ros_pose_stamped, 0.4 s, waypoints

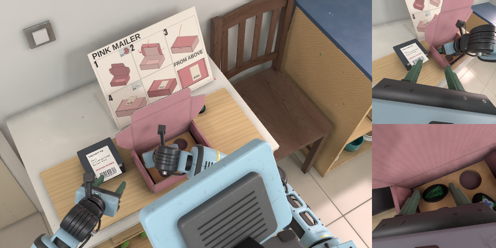R 660 64 43, 56 2 -83, 3 -100 0, 73. L 526 233 196, 66 -47 -58, -58 -81 0, 56. Base. Camera -30 228 1355, 50 -19 -85, -32 -95 3
right_pose: {position: {x: 0.6601, y: 0.0643, z: 0.0426}, orientation: {x: -0.955, y: -0.014, z: -0.295, w: 0.006}}
right_gripper: {position: 0.0730}
left_pose: {position: {x: 0.5261, y: 0.2326, z: 0.1959}, orientation: {x: 0.847, y: -0.272, z: 0.434, w: 0.141}}
left_gripper: {position: 0.0561}
base: {forward: 0.0000, left: 0.0000, turn_left: 0.000}

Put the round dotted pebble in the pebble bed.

right_pose: {position: {x: 0.6617, y: 0.0575, z: 0.0755}, orientation: {x: -0.955, y: -0.015, z: -0.296, w: 0.007}}
left_pose: {position: {x: 0.5261, y: 0.2321, z: 0.1957}, orientation: {x: 0.847, y: -0.272, z: 0.434, w: 0.141}}
